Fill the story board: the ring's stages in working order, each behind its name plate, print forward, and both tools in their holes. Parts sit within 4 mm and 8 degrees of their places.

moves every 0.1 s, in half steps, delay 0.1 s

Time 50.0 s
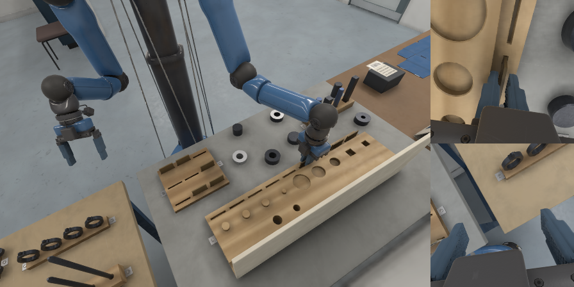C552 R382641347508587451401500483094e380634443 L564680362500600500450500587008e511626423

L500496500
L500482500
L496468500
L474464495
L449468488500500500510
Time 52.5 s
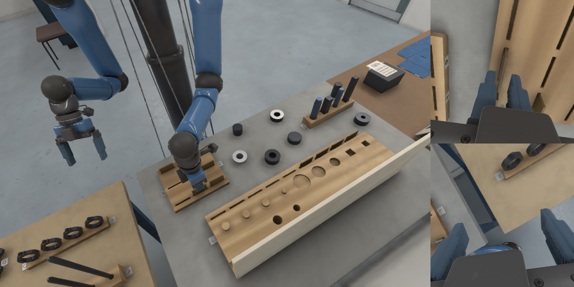C552 R382641347508587451401500483094e380634443 L467674338500600500450500587018e480627417

hold
hold
L501510498500502500500
L503522499500502500491
L502526501
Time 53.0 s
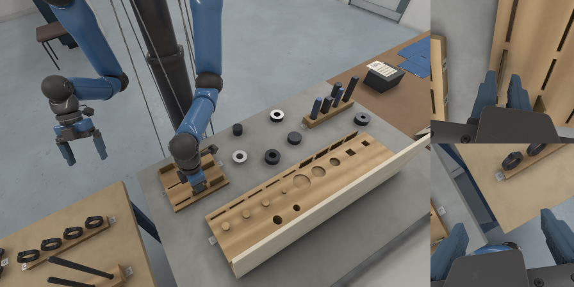C552 R382641347508587451401500483094e380634443 L467677338500600500451500587018e480627417

L500524500
L500514500
hold
hold
L500500500500500500489
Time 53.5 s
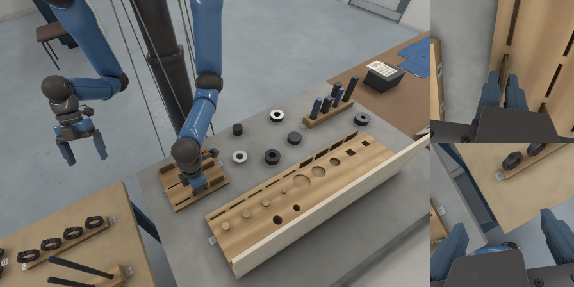C552 R382641347508587451401500483094e380634443 L467680338500600500451500587008e480627417

hold
hold
hold
L500490500
L500474500
L513464501496500500500
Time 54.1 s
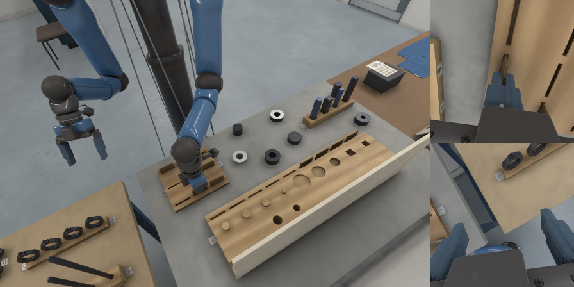C552 R382641347508587451401500483094e380634443 L467679338500600500451500587003e480627417

L531464503486500502500
L555470505477500503500
L574476505470500499500
L589480508467500496500
L596484511469498495500
